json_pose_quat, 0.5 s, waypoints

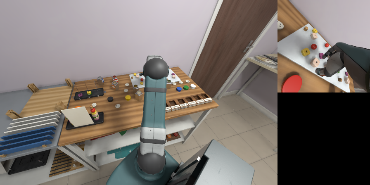R 525 -474 932, -8 -12 -99, 81 -58 0, 26, tips 15 18 124, 15 76 125, 6 43 74. Base. Head -42 44. Camera 1 118 1521, 54 -48 -69, -67 -74 0
{"arm": {"position": [0.525, -0.474, 0.932], "rotation": [0.034, 0.888, 0.455, -0.062], "gripper": 0.026, "thumb": [0.015, 0.018, 0.124], "index": [0.015, 0.076, 0.125], "middle": [0.006, 0.043, 0.074]}, "base": [0.000, 0.000, 0.000], "head": [-0.731, 0.767]}

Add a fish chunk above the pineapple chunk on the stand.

{"arm": {"position": [0.534, -0.481, 0.896], "rotation": [0.030, 0.887, 0.456, -0.063], "gripper": 0.020, "thumb": [0.015, 0.022, 0.124], "index": [0.015, 0.071, 0.125]}}
